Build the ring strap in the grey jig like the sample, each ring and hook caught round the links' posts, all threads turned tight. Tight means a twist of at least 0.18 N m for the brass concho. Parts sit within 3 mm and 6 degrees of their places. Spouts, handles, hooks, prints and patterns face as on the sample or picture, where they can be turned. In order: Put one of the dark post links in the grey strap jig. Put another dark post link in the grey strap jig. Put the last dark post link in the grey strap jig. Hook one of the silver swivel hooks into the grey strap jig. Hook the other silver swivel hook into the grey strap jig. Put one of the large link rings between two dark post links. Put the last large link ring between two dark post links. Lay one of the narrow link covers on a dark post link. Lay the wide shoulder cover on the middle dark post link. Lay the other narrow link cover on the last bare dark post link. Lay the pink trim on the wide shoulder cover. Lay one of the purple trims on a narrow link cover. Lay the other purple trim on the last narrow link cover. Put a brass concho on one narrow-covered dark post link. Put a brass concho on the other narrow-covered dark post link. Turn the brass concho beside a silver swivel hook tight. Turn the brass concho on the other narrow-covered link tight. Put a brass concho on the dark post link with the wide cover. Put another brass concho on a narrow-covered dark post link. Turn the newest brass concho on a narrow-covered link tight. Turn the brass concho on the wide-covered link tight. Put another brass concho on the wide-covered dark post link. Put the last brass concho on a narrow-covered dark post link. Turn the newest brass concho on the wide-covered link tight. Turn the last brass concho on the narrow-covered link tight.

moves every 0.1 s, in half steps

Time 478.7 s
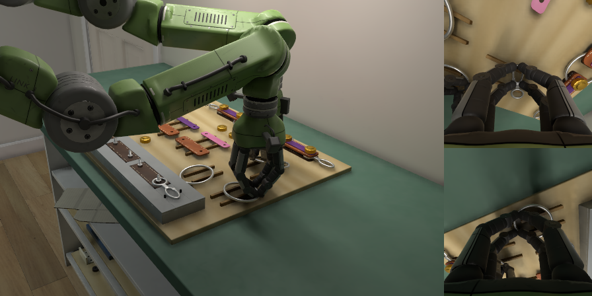C526 R517603422500600500403500476000t519495646i518507646m482506646r482492646e448554390 L523601453500600500548500588001t519507646i518490647m482490647r482510647e447524457

Rm500487494e504510502 Le503496501
R497492499 L496492501
R498484501 L496482501
R498464501 L496464501
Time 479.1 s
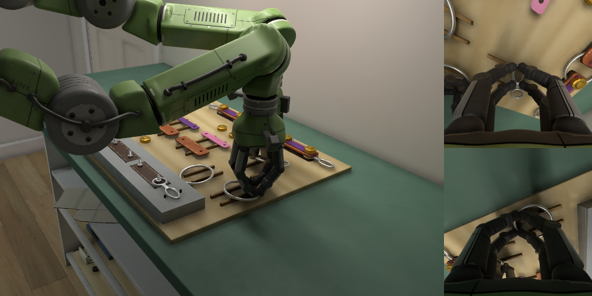C526 R517602422500600500403500476000t519495646i518507646m482506646r482492646e449555390 L523601453500600500548500588001t519507646i518490647m482490647r482510647e447524457

R494448502500502500500 L491452504
R480442509500508500500 L474450511500502500500
R464450518500514500500 L450460520500506500500e455538512
R446466527500522500500 L422478532500510500500
